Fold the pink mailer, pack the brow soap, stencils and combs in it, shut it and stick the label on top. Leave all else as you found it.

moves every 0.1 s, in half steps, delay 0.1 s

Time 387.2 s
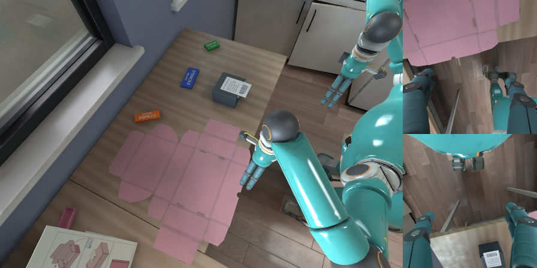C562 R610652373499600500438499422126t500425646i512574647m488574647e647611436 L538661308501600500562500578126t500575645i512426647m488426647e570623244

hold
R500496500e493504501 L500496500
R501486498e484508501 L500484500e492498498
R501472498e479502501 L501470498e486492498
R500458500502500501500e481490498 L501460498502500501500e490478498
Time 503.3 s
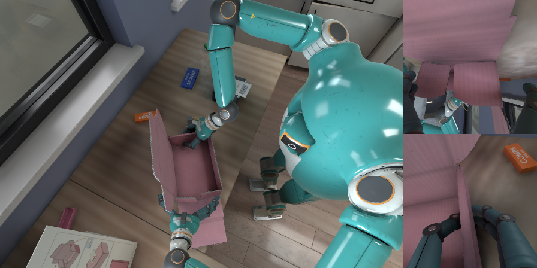C562 R476697348429569487493511599006t500489645i512510646m488513646e514600404 L483694292506554584400499508126t500597630i512405633m488403632e545644213

hold
R496512503499500506500
hold
hold
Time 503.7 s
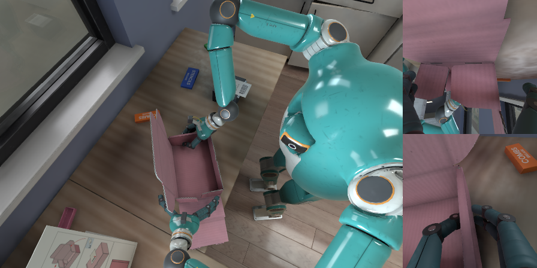C562 R476697348429569487493511599006t500489645i512510646m488513646e514600404 L483695292506554584400500508126t500597630i512405633m488403632e545644213

R498514504496500509500t500506497i500499500
R498518504495500511500t500505498i500501500m500493497
R498522504495500511500t500504498i500498499m500496499
R497526505494500513500i500498499m500497499
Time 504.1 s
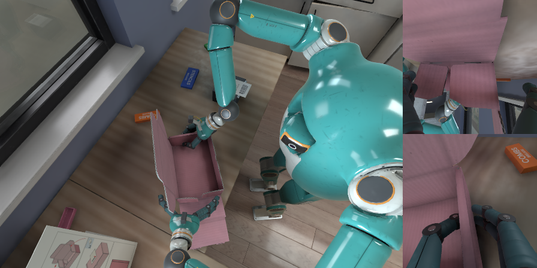C562 R475697348428568486493513599006t500489645i512511646m488513646e514601405 L483695292506554584400500508126t500597630i512405633m488403632e545644213

Rt500503499i500499500
Rm500496499
Rt500502499
Rm500496499
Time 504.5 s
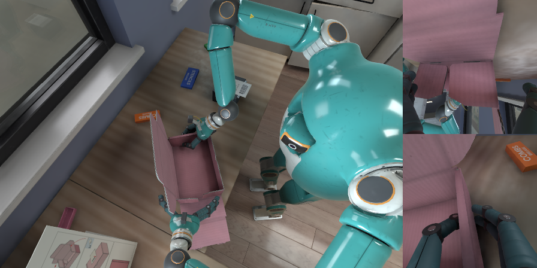C562 R475697347429569485493515599007t500488645i512511646m488514646e514601406 L483695292506554584400500508126t500597630i512405633m488403632e545645213

hold
hold
R499526506499500517500
R500530504
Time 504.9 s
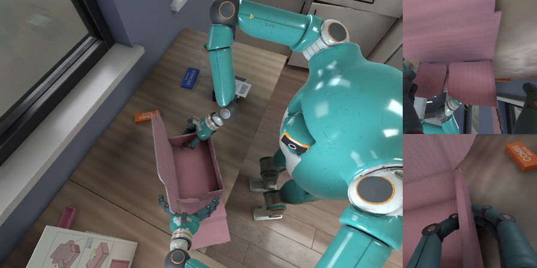C562 R475697347428568485493514599007t500488645i512511646m488514646e514602406 L483695292506554584400500508126t500597630i512405633m488403632e545644213

hold
R501530507
R501530507499500517500
Rm500497499
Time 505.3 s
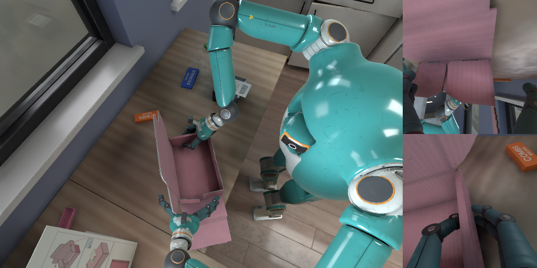C562 R475697347428568485493515599007t500488645i512511646m488514646e514602406 L483695292506554584400500508126t500597630i512405633m488403632e545644213

hold
R501528507500498513500t500502500
R499522506506496507500t500501500i500499500m500499500
R499512506511492501500t500499500i500501500m500501500
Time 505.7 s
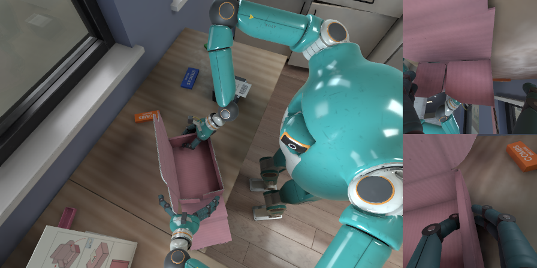C562 R475697347429569485493514599007t500488645i512511646m488514646e514602406 L483695292506554584400500508126t500597630i512405633m488403632e545644213

R500502504512490497500t500498500i500503500m500503501
R499494502512490493500t500497500i500504500m500505501e505486503
R498492499509494495500t500496500i500505500m500507501
Rt500492500i500508500m500507500
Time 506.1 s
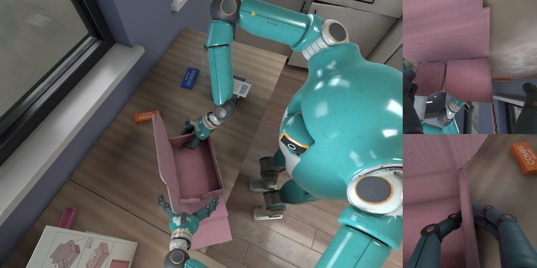C562 R475696348435575487487505599014t500485645i512514646m488517647e515597405 L483694292506554584400499508126t500597630i512405633m488403632e545644213

Ri500507500m500504500
hold
hold
Rt500499500
Ri500501500
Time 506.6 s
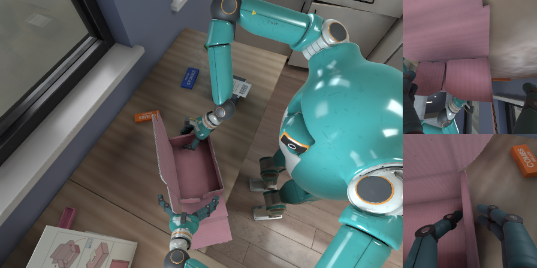C562 R475696347434574487486505599026t500478645i512521646m488521647e515597405 L483694292506554584400499508126t500597630i512405633m488403632e545644213

hold
R502498501502498496500 L504502497501496498500t500496504i500505503m500505503
R507476503508492482500 L516502481501480498500t500488509i500512508m500512508
R512450503513486467500 L531498462500464500500t500487510i500512509m500512508
R517436501514488460500e541408493 L540494457497464501500t500486510i500511508m500510507
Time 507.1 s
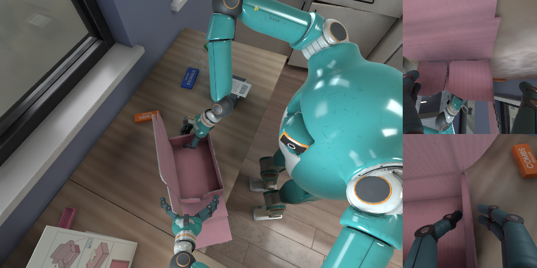C562 R476691348445582489481501598027t500478645i512521646m488521647e519587404 L485694288494554584400500493126t500588637i512413639m488412638e553641207

R519438502511492463500e533440509 L538494462495474497500t500488508i500513508m500513508
R519444502508498464500e519472525 L532492464493480497500t500488506i500515506m500513507
R522452499504514464500e510490522 L536484455484488497500t500488503i500514504m500513505
R531464495499532464500e504496506 L543476450476498495500i500512501m500512502
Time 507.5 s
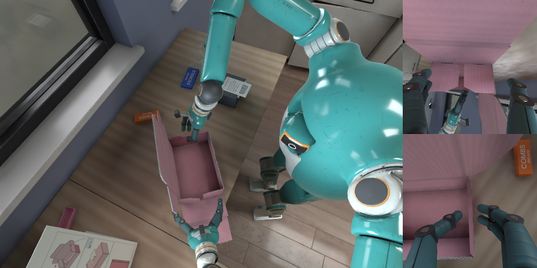C562 R481679349468595493483501599027t500478645i512521646m488521647e524579407 L493692278482561578403500477126t500574645i512429646m488426646e565630199

R534470489495546469500 L533470458473512505500i500512500m500512501
R532484488492556474500 L521478474473528516500i500511500m500512500
R527494489490560478500 L508486488474540528500t500498500i500512500m500512500
R526492486491560481500t500502500i500498500m500498500 L500488496476548533500t500491500i500512500m500511500
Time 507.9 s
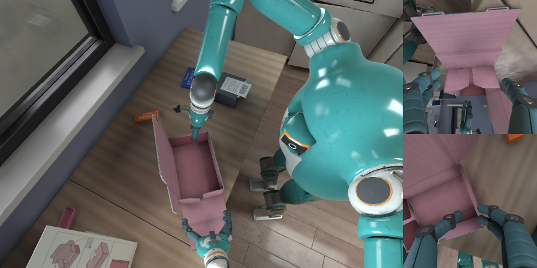C562 R488674346485599496522507597027t500478645i512521646m488521647e524578406 L498687272486573567401485496110t500569646i512443647m488441647e569621198

R528492487491560481500t500505499i500497500m500496499 L499492497478550534500t500489500i500512500m500512500
R528494487492562483500t500502500i500498500m500498500e506488492 L498492499478550534500t500489500i500512500m500512500
R528498487492562489500t500505498i500496499m500496499e510480483 L500492500477550535500t500491500i500512500m500512500
R530502483494562495500t500499500i500500501m500500501 L500492500477550535500t500491500i500512500m500512500
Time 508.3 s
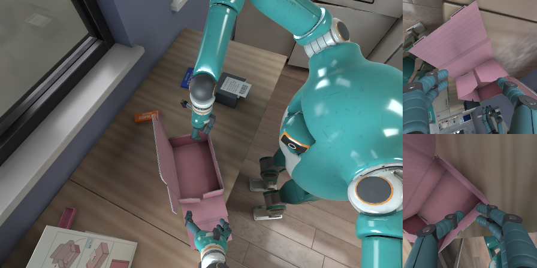C562 R495673343494600494564509576021t500481645i512519646m488518646e526575404 L498685271490580559414463536084t500556646i512457647m488455647e566621199

R530506483493564497500m500501500 L500492500478550534500t500491500i500505500m500510500
R528508482493564497500t500498501 L497490501477550535500t500490500i500505500m500505500
R528522482493564497500m500501500 L497490501477550535500t500490500m500504500
R526538483495560497500t500503500i500495499m500496500 L498490499477550535500t500490500
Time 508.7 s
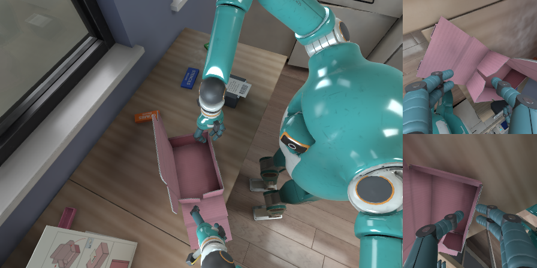C562 R501675339493599491592510538022t500480645i512519647m488519646e529570397 L497683271488587548447453570065t500545646i512464647m488463647e565620200

R514552489496538498500t500504500i500494499 L498490499478550534500t500495500i500501500m500501500
R504560495t500504500i500494499m500495500 L497490501478550534500t500493499i500507499m500508499
R500564500t500504500i500495500m500495500 L497492501477550535500t500497500i500501500m500501500
R500556500t500504500i500496500m500495500 L497492501477550535500t500493499i500505499m500505499
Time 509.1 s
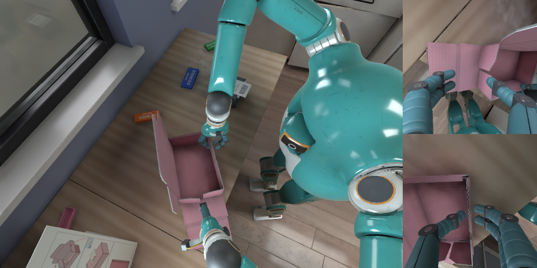C562 R503686337492599491597510522013t500484645i512514646m488515646e527572390 L497681271482590540484457589054t500538645i512467646m488467646e564620200

R500534500t500504500i500496500m500495500 L500490500478550534500t500499500i500497500m500497500
R500512500t500504500i500495500m500495500 L500490500478550534500
Rt500504500i500495500m500495500 L498490499477550535500e512486497
Rt500504500i500495500m500495500 L497492501477550535500e515480496
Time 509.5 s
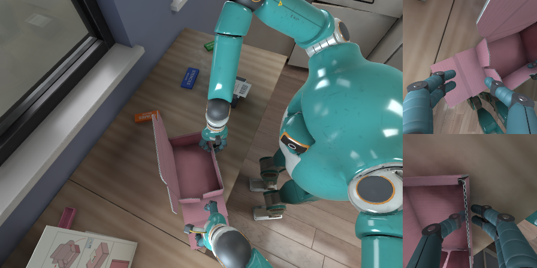C562 R503692337492599491597510522003t500489645i512509647m488509647e525575386 L496679271471590533534477591053t500536645i512466646m488466646e566617199

Rt500499500i500499500m500499500 L498492499478550534500e518482495
R500502500t500511495i500492496m500492496 L500492500478546532500e514490498
R500510500t500522487i500483491m500483491 L500496500488528521500
R500514500t500530480i500477486m500477486 L499498502497510507500
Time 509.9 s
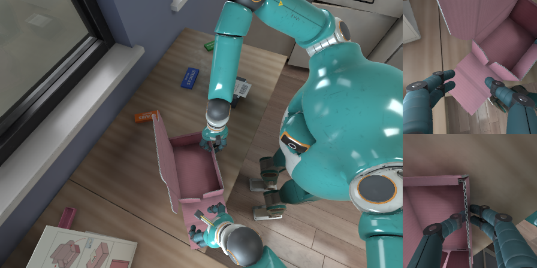C562 R503692337492599491597510522000t500491644i512506646m488506646e525576385 L496677271461587532563500577054t500536645i512465646m488465646e570614199

R500512500t500528482m500478488
Ri500478488
hold
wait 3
L498498499
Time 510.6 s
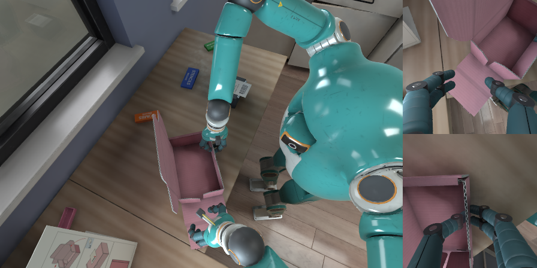C562 R503693337492599491597510522000t500492644i512505645m488505645e525576385 L496677271461587532564500577054t500536645i512465646m488465646e569615199

hold
hold
L498498499
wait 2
R490498502503504493500 L508514488500500509500
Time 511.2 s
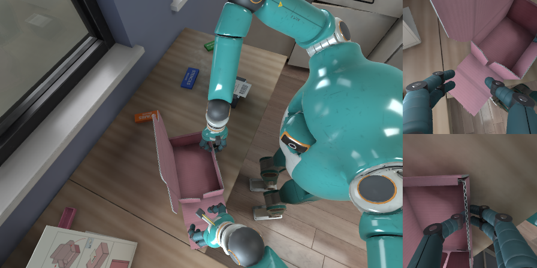C562 R503693337491599491597510522000t500492644i512505645m488505645e525576385 L496676271461587532564500577054t500536645i512465646m488465646e569614199

R481486507504506486500 L516526479499502517500
R477474507502508486500 L521530474500502520500
R477468507501508485500 L520528476500502520500
R478470505503508484500 L523530475500500520500
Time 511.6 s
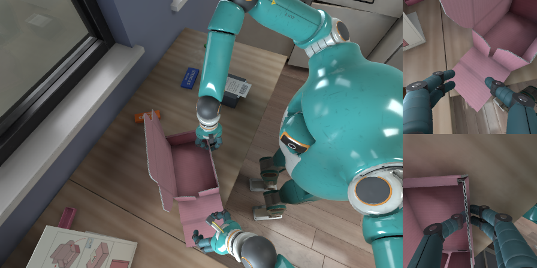C562 R499688339502600493599499517000t500492644i512506645m488506645e522580393 L499682266450581532564509576054t500536645i512465646m488465646e579610197

R478470505503508484500 L520532476500500520500
R480470506502508486500 L516538479500502520500
R481474507502508486500 L514542484498504519500
R488482503 L509540491497502516500
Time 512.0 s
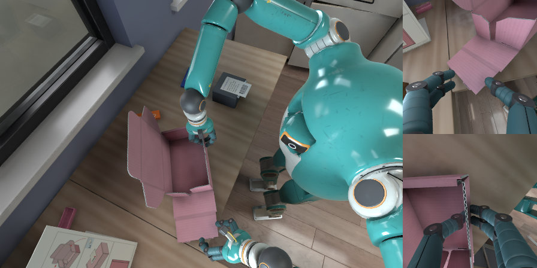C562 R495683340512599494599489511000t500492644i512506645m488506645e520583396 L503689262441574533563517576054t500536645i512465646m488465646e583608197

R495494502 L502534496498502514500
R500500500500500500500 L497532501499502513500e502544492
L497526501498502510500e509552491
L499516497497500505500
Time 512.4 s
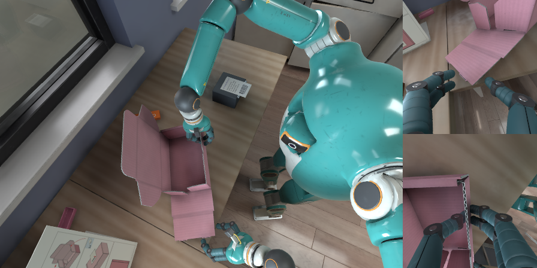C562 R494680340514599495599486510000t500492644i512506645m488506645e520583397 L503696261434567533562525574054t500536645i512465646m488465646e585617195

hold
hold
hold
hold
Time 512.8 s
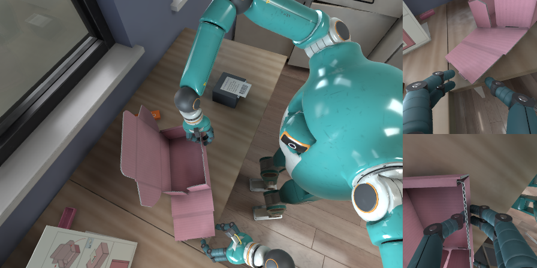C562 R494681340515599495598486510000t500492644i512506645m488506645e520584397 L503697261433567532562526574054t500536645i512465646m488465646e585619195

hold
hold
L502502501
hold
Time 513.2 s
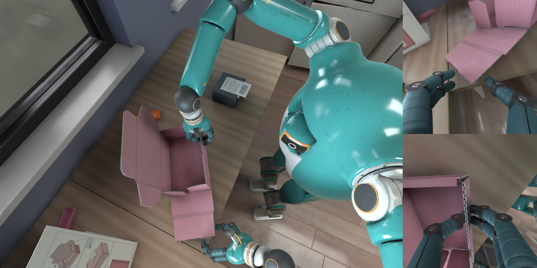C562 R494681340515599495598486510000t500492644i512506645m488506645e520584397 L503697261433567532562526574054t500536645i512465646m488465646e585619195

hold
L483502499501496503500
R500504500498500504500 L467504495503492504500e494542499
R504522500498500514500 L460504492503490504500e496552498
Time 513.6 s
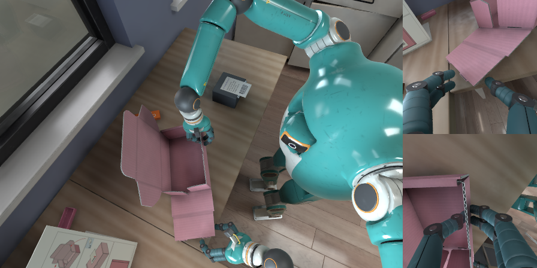C562 R494681340514599494599487510000t500492644i512506645m488506645e520583397 L500698261431566531559526576054t500536645i512465646m488465646e585623194

R513542501498500528500e515472478 L464504492503492504500e496548500
R518548500497498534500 L478502496e497530501
R518546500495498533500 L492500498
R513542500e504496469 L500502500500498500500
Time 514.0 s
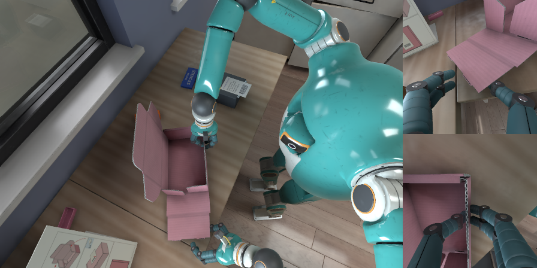C562 R497692340492599492599509511000t500492644i512506646m488505645e523577389 L495699260430565529556526579054t500536645i512465646m488465646e584630194

R503524499498500504500
R499518502 Lt500499500
hold
hold
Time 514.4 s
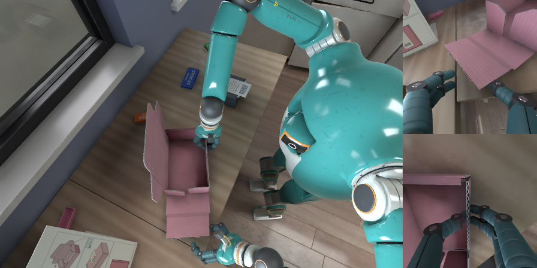C562 R497693340490599491599511511000t500492644i512506645m488505645e523578389 L495698260429564528555526579054t500536645i512465646m488465646e584630194

hold
hold
hold
L496498500
L496496500
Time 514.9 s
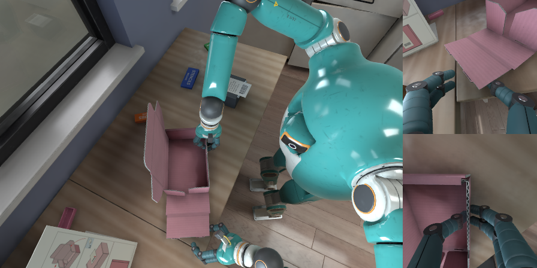C562 R497693340490599491599511511000t500492644i512506645m488505645e523578389 L495698260429564529555526579054t500536645i512465646m488465646e584630194

hold
hold
hold
R500516500501508498500 L491488500521486488500e500496500
R498516499501514498500 L486476502542472476500e498486499
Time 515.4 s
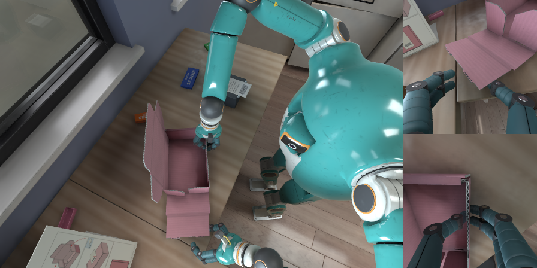C562 R497693340490599491599511510000t500492644i512506645m488505645e523578389 L495698260429565529555524580054t500536645i512465646m488465646e584630194

R498516499501510498500 L489470506551466471500e496478500
R500516500501504498500 L495472511551466471500e496476500
L501468516553466472500e502484501
L504468520550466473500e504488500
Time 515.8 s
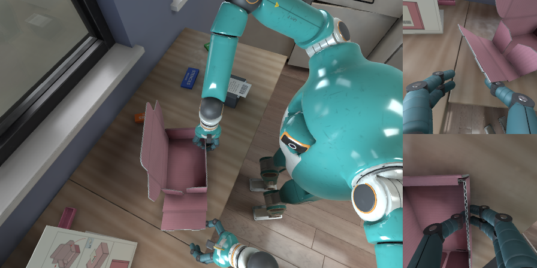C562 R496693340489599492599511504000t500492644i512505645m488505645e523578388 L493692262435567536533482593054t500536645i512465646m488465646e584626194

L502472523551466475500e504498500
L491476524551466480500e500512500
L464484516540474486500e483532503
L437490508524486491500e464546507
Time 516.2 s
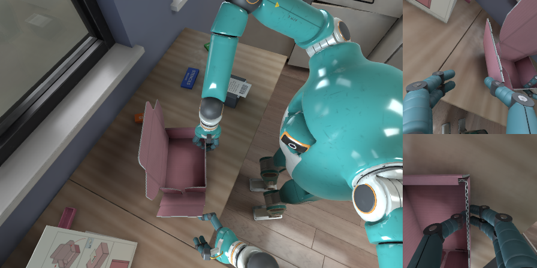C562 R496693340489599492599511504000t500492644i512506645m488505645e523578387 L492686266437563545504445583053t500535645i512465646m488465646e583628195

L422492506516492494500
L425492509509494495500
L451474530488496497500t500501500
L482456553466498497500
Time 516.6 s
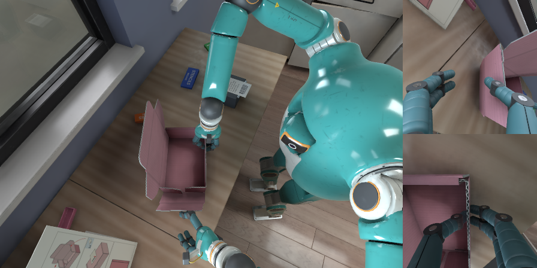C562 R496693340489599492599511504000t500492644i512506645m488505645e523577387 L477684269437562547497438578053t500535645i512465646m488465646e572638198

L494452565454498498500t500501500
L494462570456498499500t500501500
L494482564t500501501
L496502551500498500500
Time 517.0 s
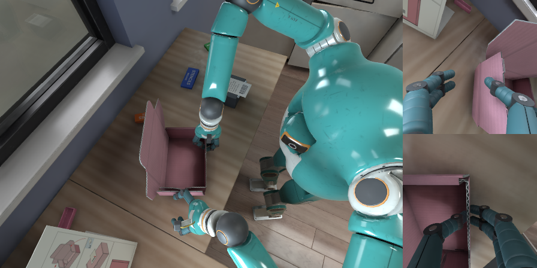C562 R496693340489599492599511504000t500492644i512506645m488505645e523577387 L475675283437573527496463593053t500536645i512465646m488465646e553641207

L498514546513500500500
L497518545518500500500t500501500
L497524540522500501500
L497528539522500501500t500503500
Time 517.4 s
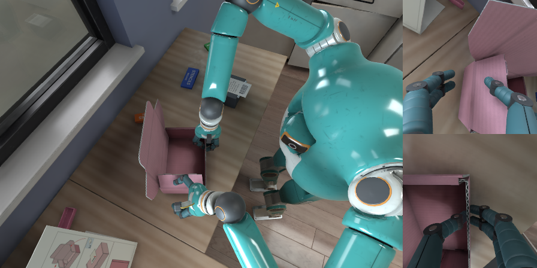C562 R496693340489599492599511504000t500492644i512506645m488505645e523577387 L475677293437570533496454589052t500534646i512465646m488465646e551649211

L498520523515500501500
Lt500505500
hold
Lt500504500
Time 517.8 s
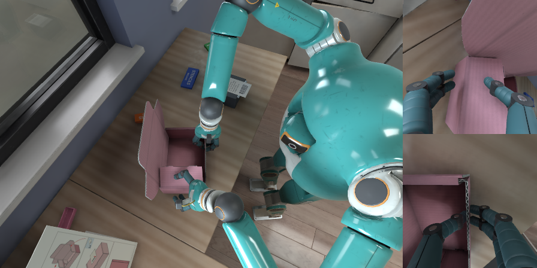C562 R496693340489599492599511504000t500492644i512506645m488505645e523577387 L475680297436567539496446584053t500535645i512465646m488465646e552653212

L496504503498502499500
L484514510498512490500
L473522520497522483500
L476524524479520479500t500502501
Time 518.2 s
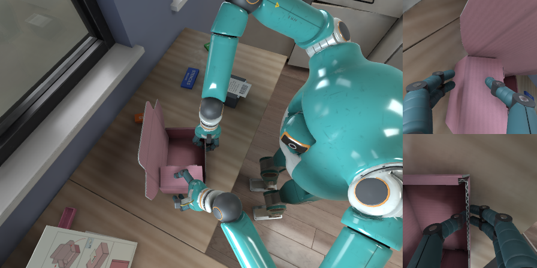C562 R496693340489599492599512504000t500492644i512506645m488505645e523578387 L473682298442570542498447585055t500537645i512465646m488465646e548651213

L486522525458512480500
L494520522448506489500
L499524515447502495500t500497500i500504500m500504500
L499526506453498498500t500495499m500505500
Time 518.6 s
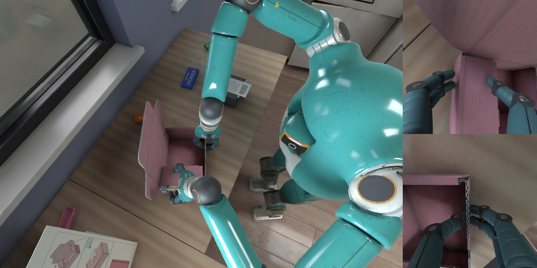C562 R496693340489599492599511504000t500492644i512506645m488505645e523577387 L471687303453585523502474597057t500539646i512465646m488465646e533646226

L499524502462498500500i500505500
L499522497476500500500t500495499i500504500m500505500
L498520495487500500500t500500501i500504500m500505500
L497520492492500498500t500501500i500504500m500505500
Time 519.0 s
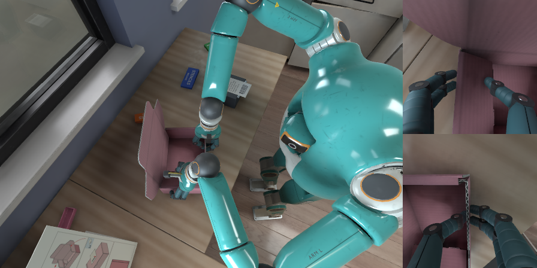C562 R496693340489599492599511504000t500492644i512506645m488505645e523577387 L471692303453588503502498600047t500534645i512470646m488471646e528646233

L499520493497500496500i500504500m500505500
L499520493498500495500t500501500i500504500m500504500
L497518492496500494500i500504500m500504500
L498516495496500494500i500504500m500504500
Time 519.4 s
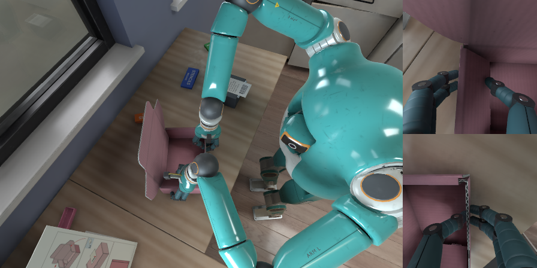C562 R496693340489599492599511504000t500492644i512506645m488505645e523578387 L471695301455589500502501600044t500537645i512475646m488476646e528647233

L498514495495500496500i500504500m500504500
L498514495495500496500i500504500m500504500
L497512496495498496500i500504500m500504500
L495508496i500504500m500504500
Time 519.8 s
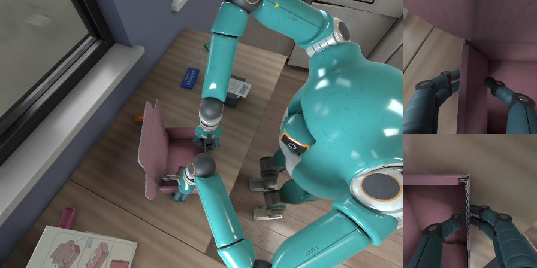C562 R496693340489599492599511504000t500492644i512506645m488505645e523578387 L471698300458591497502504600040t500537645i512479646m488480646e527647235

L496506494i500504500m500504500
L496504494i500504500m500504500
L496504494i500504500m500504500
L496502494503500499500t500499500i500504500m500504500
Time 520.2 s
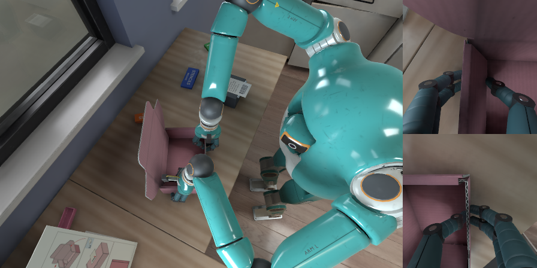C562 R496693340489599492599511504000t500492644i512506645m488505645e523578387 L471699299459591496501505600036t500537645i512484646m488485646e527647234

L496502494507500499500i500504500m500505500
L498500495507500499500t500499500i500504500m500505500
L498500495506500501500i500504500m500505500
L498500495508500502500t500499500i500504500m500500499
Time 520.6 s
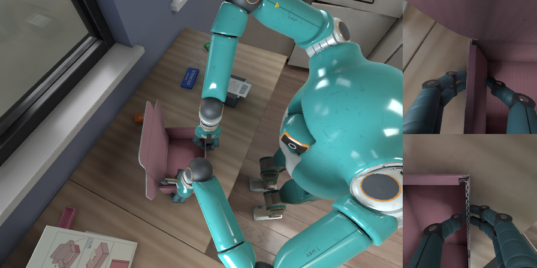C562 R496693340489599492599511504000t500492644i512506645m488505645e523577387 L471699298460591500501501600033t500538646i512488646m488489647e529647232

L498502495507500499500t500499500i500504501m500499500
L499502497504500500500t500499500i500504500
Lt500499500i500505500
Lt500493499i500505498m500504499
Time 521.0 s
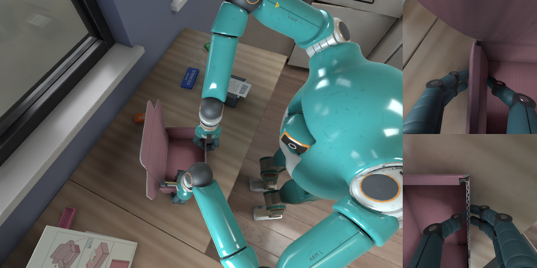C562 R496693340489599492599511504000t500492644i512506645m488505645e523577387 L471699298459591504501497600033t500540646i512491647m488489647e530648230

Lt500479495i500513493m500514494
Lt500466490i500522488m500522489
Lt500468489i500524486m500522488
Lt500469488i500527485m500524487
